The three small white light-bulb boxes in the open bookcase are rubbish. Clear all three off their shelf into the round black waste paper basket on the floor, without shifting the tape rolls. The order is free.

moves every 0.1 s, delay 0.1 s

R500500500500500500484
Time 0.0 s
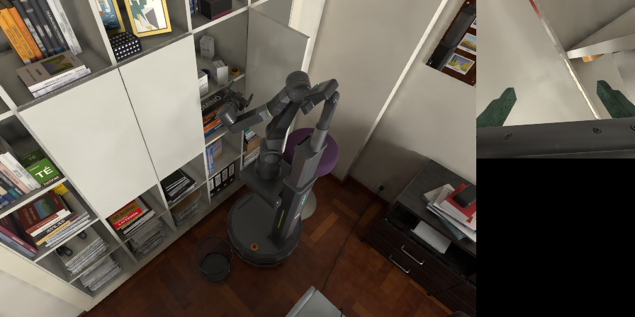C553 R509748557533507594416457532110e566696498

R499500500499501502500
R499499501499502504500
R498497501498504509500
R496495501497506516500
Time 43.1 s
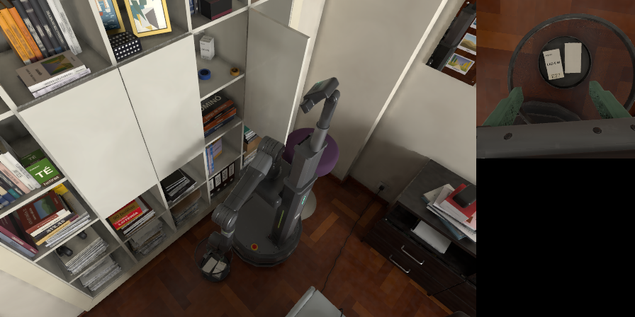C553 R471968410493599489416500555090e490818409

R495446513491504506500
R493447517491505506500
R493449520492505506500
R493450523493506505500
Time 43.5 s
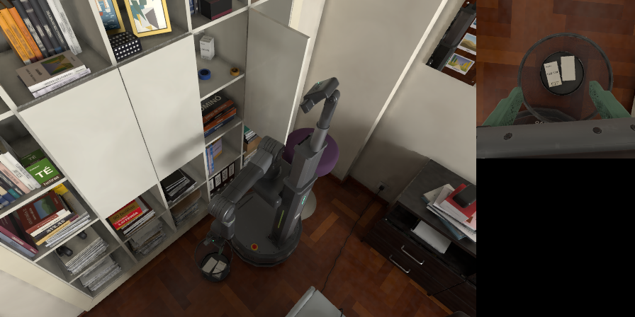C553 R469944415483596476419500559090e485798410

R492450525494507505500
R492451526495507505500
R493452527495507505500
R493452528495507504500
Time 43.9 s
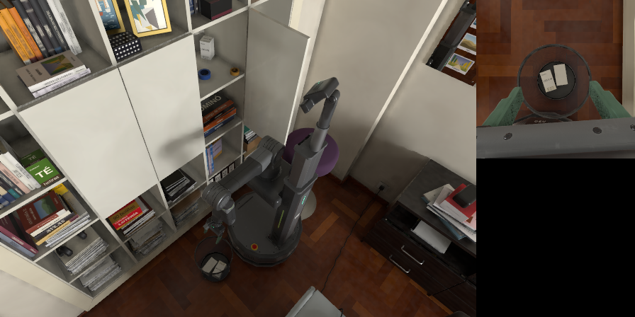C553 R466923425473592470425500566090e480781416

R492452529496507504500
R492452529496508504500
R493452529497508504500
R494453529497508503500
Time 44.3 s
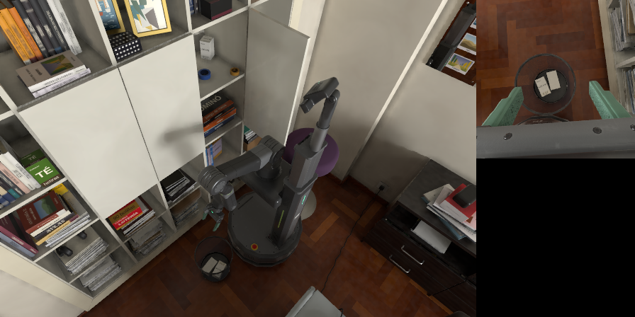C553 R463902437465588467432501574090e476763426

R494453530497508503500
R494453530498508502500
R495453530498508502500
R496453530498509502500
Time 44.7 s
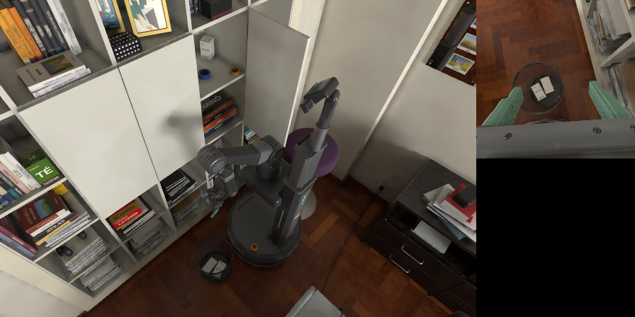C553 R461881450458585468441501581090e477744441

R497453531498509501500
R497453531499509501500
R497453531499509501500
R498454531499509500500
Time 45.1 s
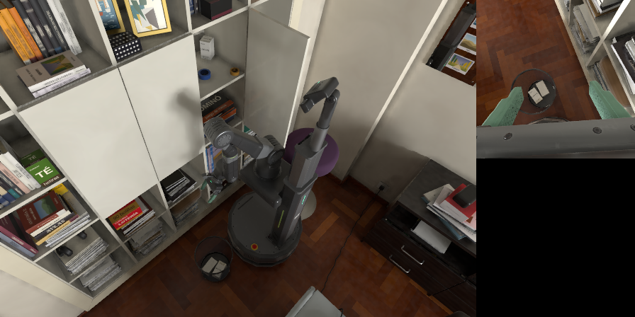C553 R459861463452583472453502588090e485722459

R499454531499509500500
R500453531499510500500
R501453531499510499500
R501453531500510499500
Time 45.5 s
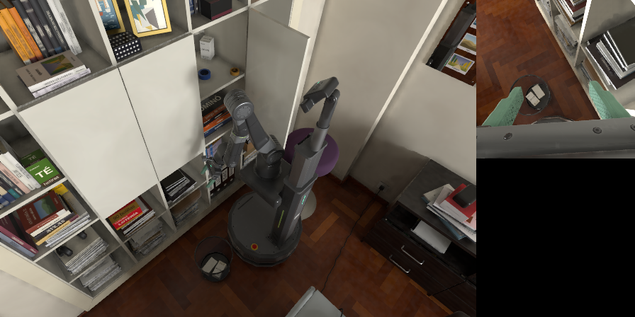C553 R458841476448583477465504594090e508702480

R501453531500511499500
R502453531500512498500
R503454532500512497500
R503453532500512496500
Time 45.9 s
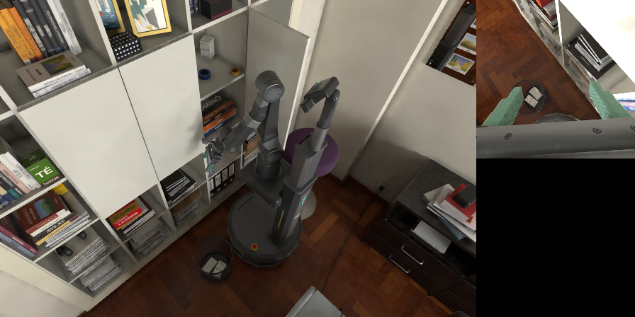C553 R460820489447584485481505598090e539693495

R503453531501513496500
R504453530502514496500
R505452530503515495500
R505452529503515494500
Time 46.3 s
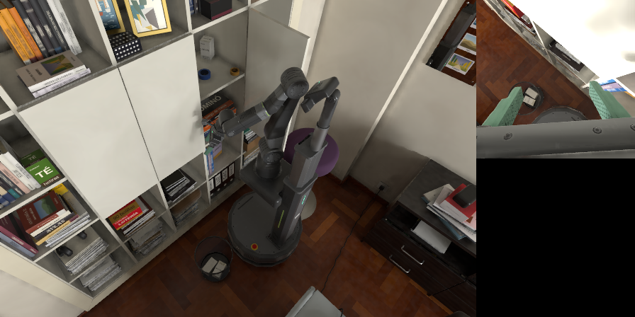C553 R462800502450587496500505600090e564694500

R506453528504516493500
R507453528505517492500
R508454528505516492500
R508455529504516492500
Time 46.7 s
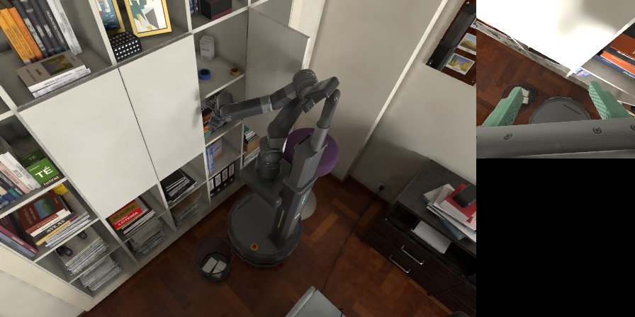C553 R465779515460591511524499597090e575696500

R509457530504517492500
R510458531504517492500
R511459534504516493500
R511460537503516496500
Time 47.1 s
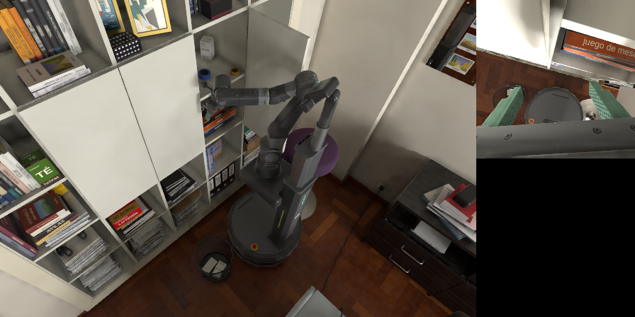C553 R470760528475594524546490588090e575696498

R509463541503515500500
R507466544504515503500
R502471548505515506500
R498475551505515508500
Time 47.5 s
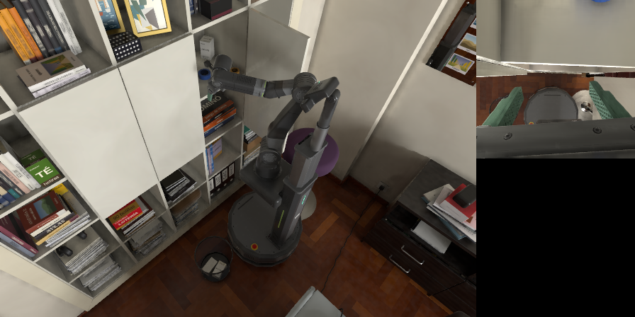C553 R475744545482593533565486575090e571695494

R494480554506514509500
R490484556507514510500
R488486557507514509500
R486488557507514509500
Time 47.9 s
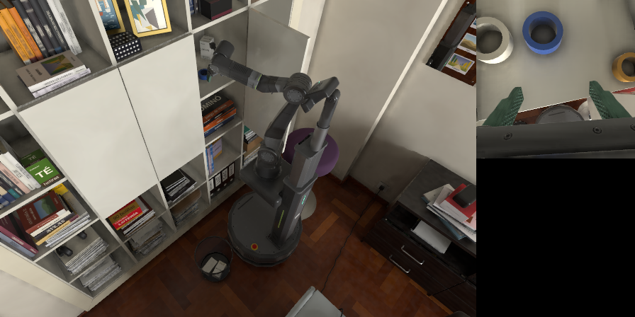C553 R474734567479587544581491557090e563693492

R484491557508514508500
R483492556508514507500
R481493552508514506500
R481494547507513505500
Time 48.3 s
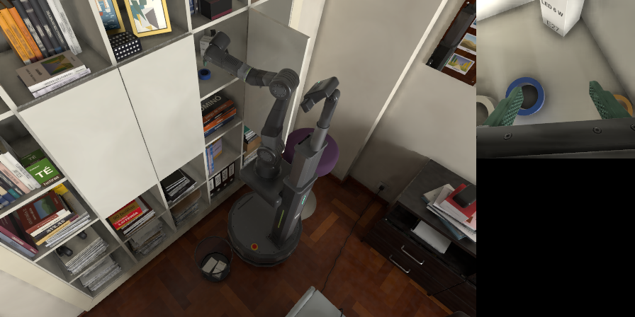C553 R469729591480580557592496538090e549692498

R483496538506510504500
R486497530505508503500
R491498521504506502500
R494499513503503501500
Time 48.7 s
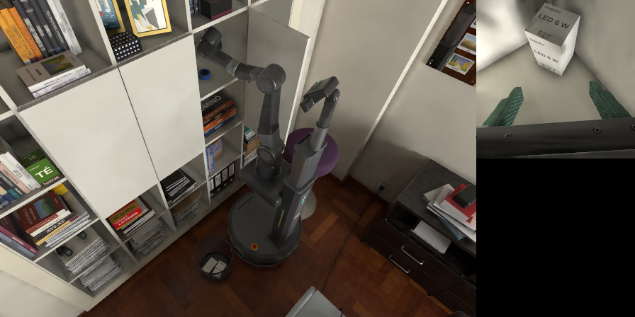C553 R463727608486574566598499522090e536693507

R497499505502501501500
hold
hold
hold
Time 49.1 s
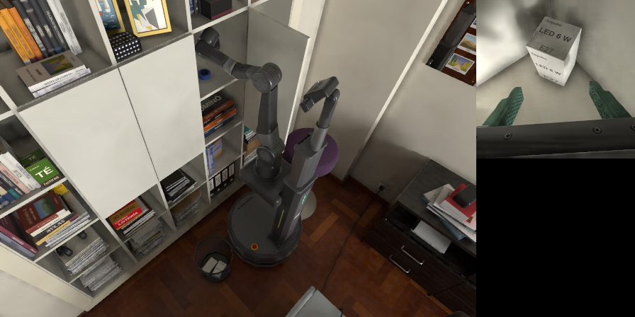C553 R461727612487572568598500519090e534694509

hold
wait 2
R500500501500501500500
R499500503500503500500
R498500506500506500500
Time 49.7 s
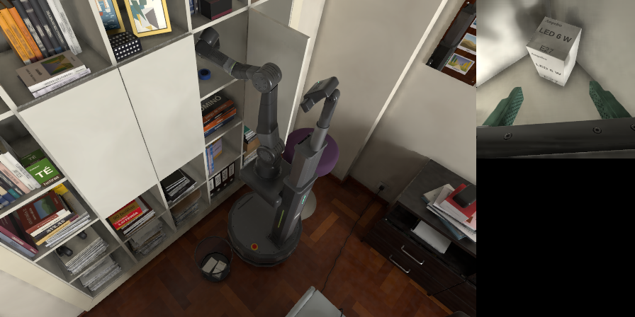C553 R461727612487572568598500518090e533694509

R497501509501508500500
R495502512501511500500
R495503514501513500500
R495504517501515500500
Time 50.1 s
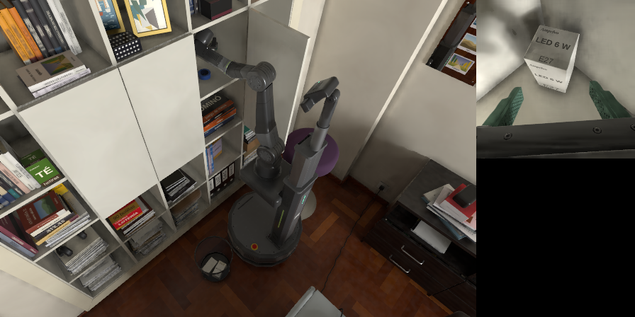C553 R459728617497571570600500504090e528696513

R496504518501516500500
R498505518501515500500
R501506517501513500500
R503507516501511500500
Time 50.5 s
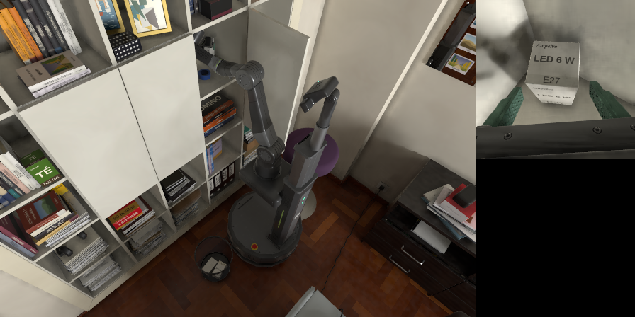C553 R457730625513571569598500482090e516700521

R504507514501510500500
R505506511501508499500
R505505509501506499500
R504503506501504500500
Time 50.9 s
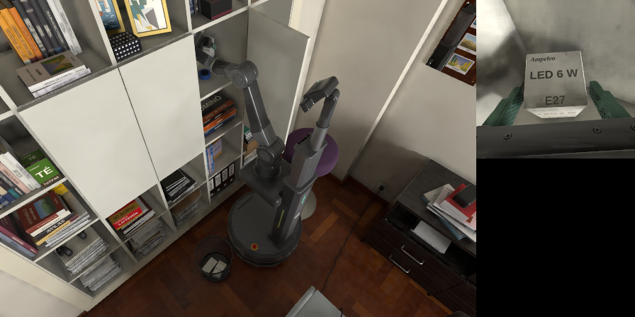C553 R458733631523570568595499468090e510704527

R502502504
hold
R501500500
R501500499500500500466
hold
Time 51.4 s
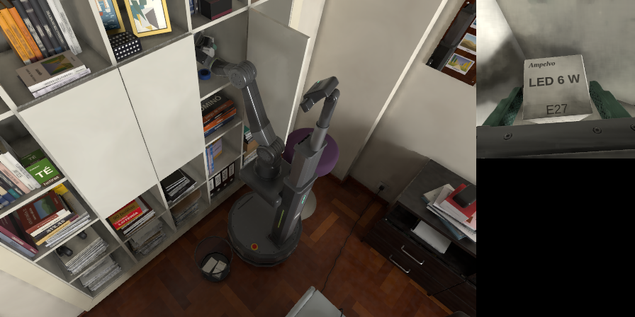C553 R459734632525570567594500466090e508705529

R501499499
hold
hold
hold
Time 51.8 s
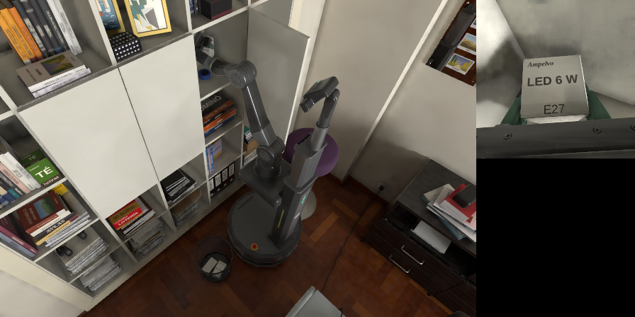C553 R459734632525570567594500466059e508705529

hold
R501497498500500500496
R501493497
R501487496
R501482495
R501481495
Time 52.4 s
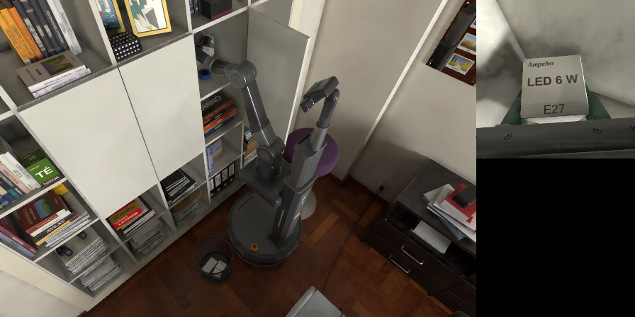C553 R459732632525570567594500466059e508705529

R501483495
R501487496
R501492498
R501496499
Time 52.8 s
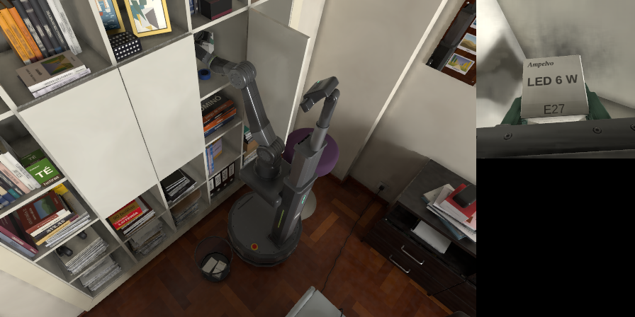C553 R459725630525570567594500466059e508705528

hold
R501499499
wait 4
R502499499
hold
hold
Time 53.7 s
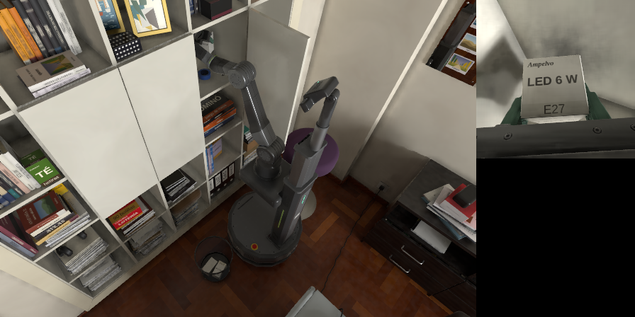C553 R459724630525570567594500466059e508705528

hold
R502499496500499501500
R503500492500497501500
R506500485499494502500
R509501478498491503500
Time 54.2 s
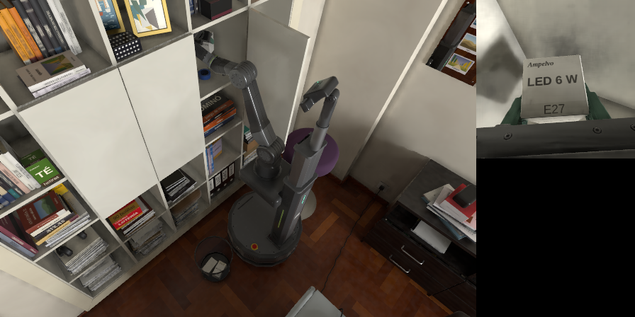C553 R459724628523570568595500468059e510704527

R515501470498487503500
R521502462498484503500
R526501456498484503500
R528500454499484501500
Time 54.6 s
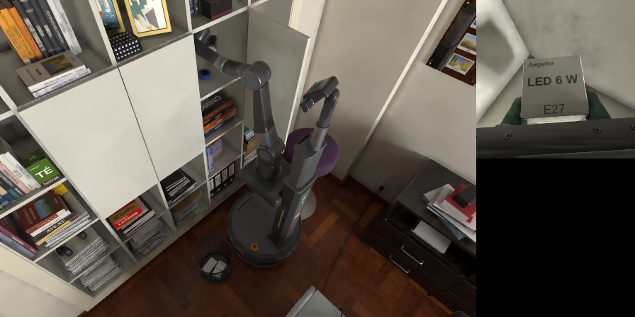C553 R465725616508572569599504486059e526696514

R526499452499485499500
R522498449498487498500
R516496446497488497500
R510496445497489495500
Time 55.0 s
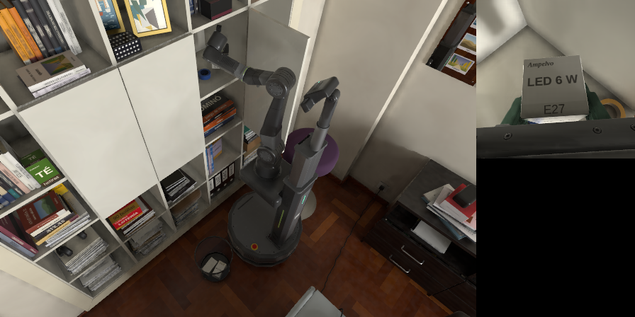C553 R476725595492573568600503508059e550692497

R504496444496490494500
R501496443495490494500
R498498443494490493500
R497501443494489493500
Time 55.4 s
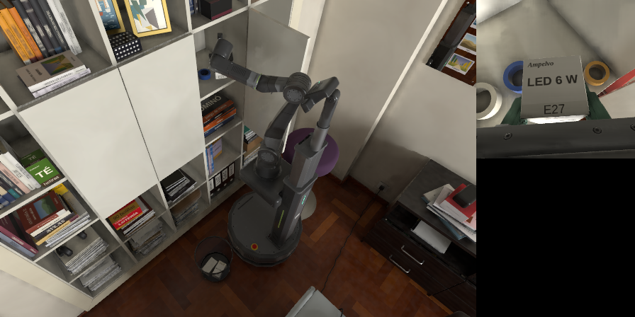C553 R479723571487577563597496524059e565694492

R495507445494488493500
R495513448495487493500
R495522453495485495500
R497530458495483497500
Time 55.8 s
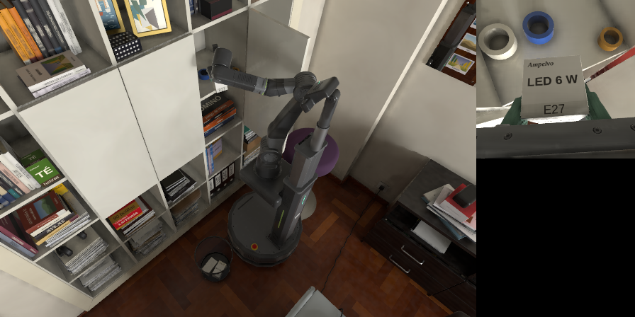C553 R477726547485582555590489541059e573695497

R499536465495482500500
R500539471495482502500
R499541475496482502500
R495542477496482503500
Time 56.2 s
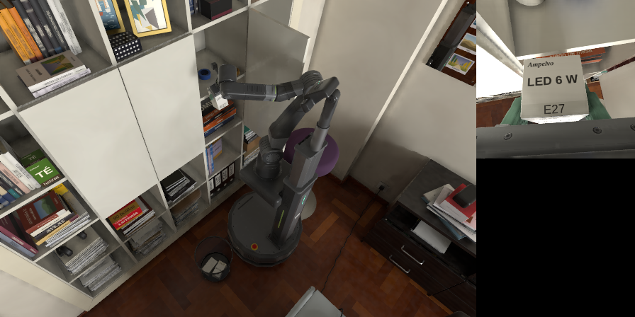C553 R477741531473585544576491564059e583698502

R491543479496482503500
R490544481496481502500
R488545482496481502500
R487546483495482502500
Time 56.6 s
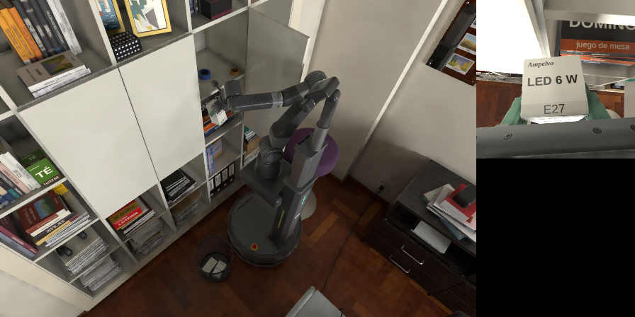C553 R474760522459586531556497583059e589700505

R487547483495482502500
R487548483496481502500
R487549482496482502500
R487551481496483502500
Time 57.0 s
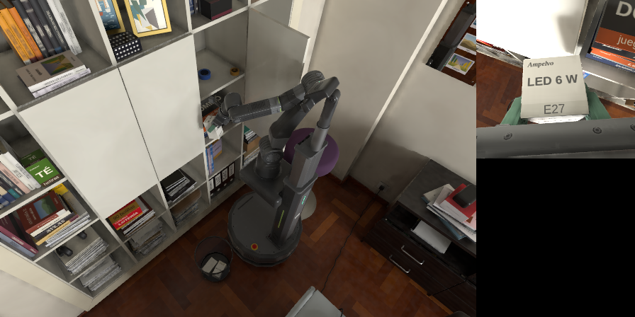C553 R469781514451586513531504595059e583698502

R488551479497484502500
R489550477498484502500
R490550475499485501500
R491550474500487501500
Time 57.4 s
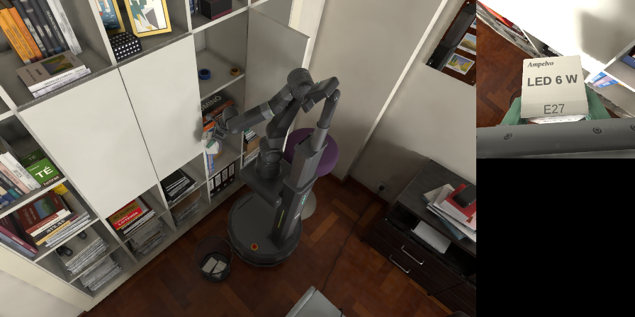C553 R464803505447585497507508599059e565694500

R492550473501488501500
R492549472501488501500
R493549471501488501500
R494549470501489500500
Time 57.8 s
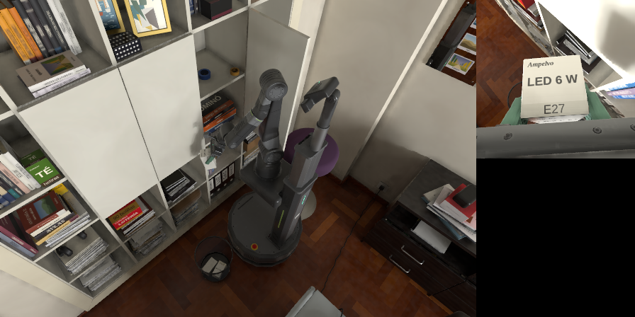C553 R461824494447584488488507599059e535693495

R495549469501490500500
R495549470501490500500
R496549470502490499500
R497549470502490499500
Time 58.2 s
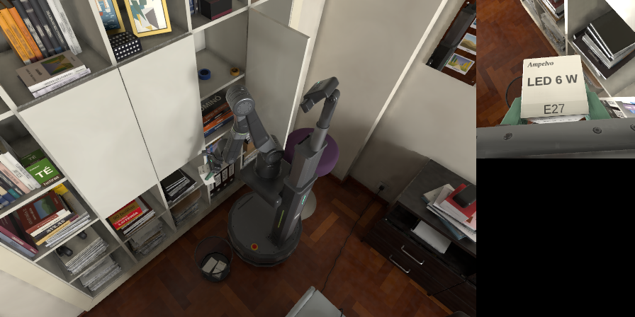C553 R458845481449584482473505596059e502705480

R498549471501490499500
R499549471501491498500
R500549472501492498500
R500549472502492498500
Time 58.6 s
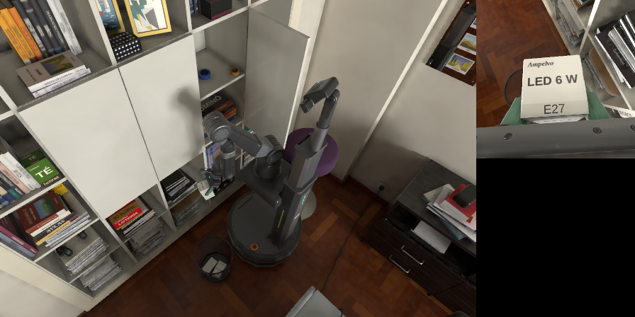C553 R457866468454586477460503592059e479726461

R501548472502492498500
R501548472502492497500
R502548473502492497500
R502548473503492497500
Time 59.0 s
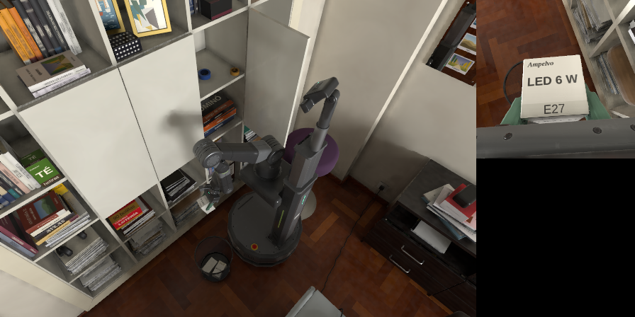C553 R457888456460588475449502586059e471748444

R502548473503492496500
R502548473503493496500
R503547474503493495500
R504548474504493495500
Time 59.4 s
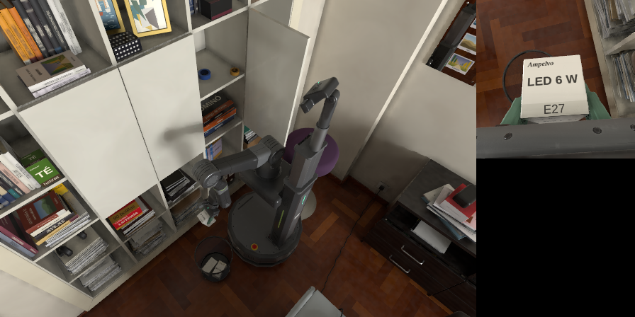C553 R457909444467591474440501580059e469768432

R504548475505493495500
R504548475505493495500
R503549477505494494500
R503550478506494494500
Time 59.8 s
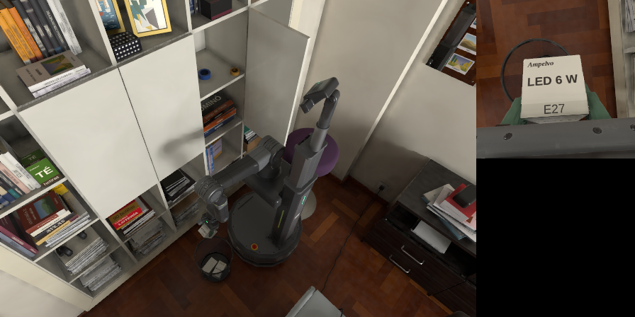C553 R459931432477595478432500573059e472786423

R504550480507495494500
R504550482507495494500
R503552487508496493500
R503553492509497492500
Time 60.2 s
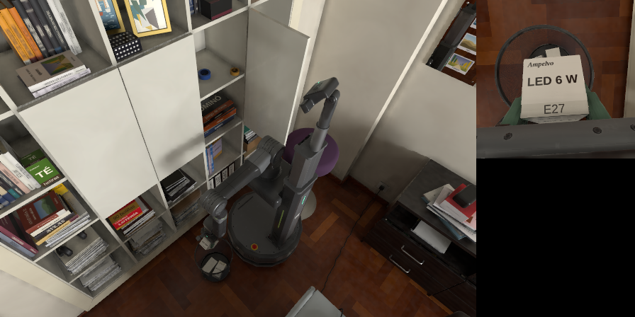C553 R460953423487598487426500567059e477805417

R503549497509499492500
R503544501508500493500
R502536502505500496500
R501529502
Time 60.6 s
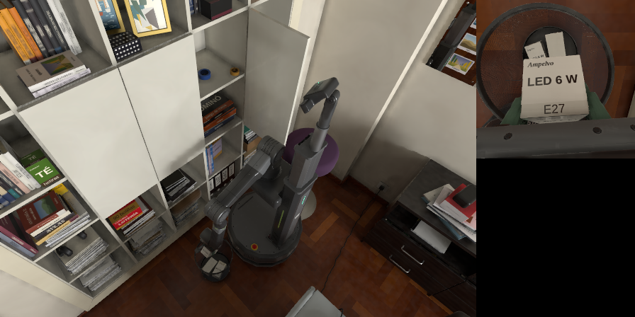C553 R461975421500600500425500566059e480826418

R500519500499499500500
R499511500498499501500
R499504499
hold
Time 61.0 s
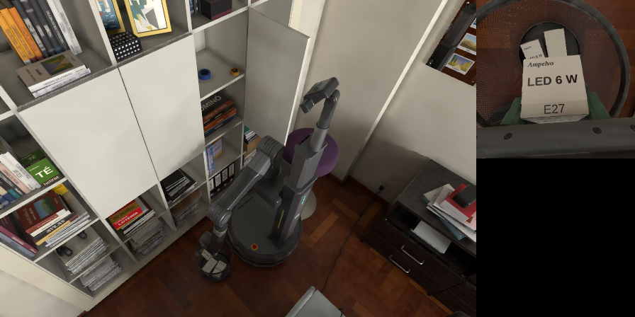C553 R461985421500600500424500565059e482836420

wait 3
R500499501
R499499502
hold
hold
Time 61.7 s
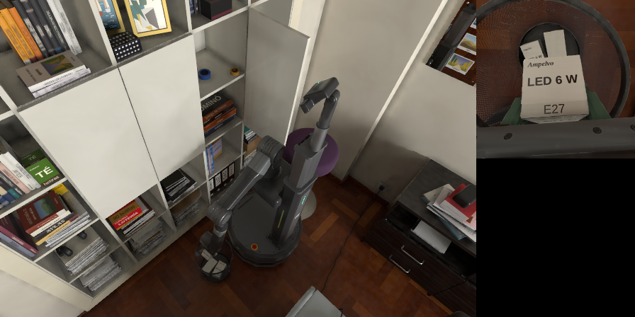C553 R461985421500600500424500565059e482836421

hold
R500501500
R500505500e501507500
R500511501e500513500
R500517501e500518500
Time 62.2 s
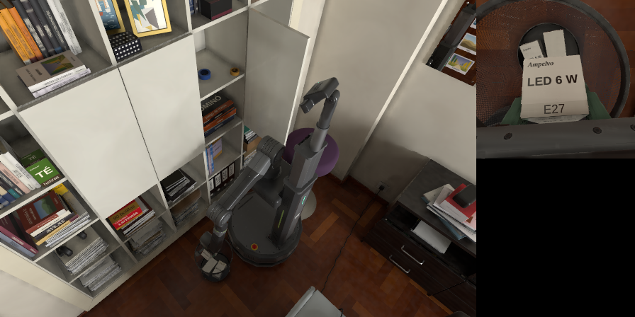C553 R461986421500600500424500565059e482837421

R500522500e501523501
R500525500e502527502
R500521500e501523501
R500518500e500519500
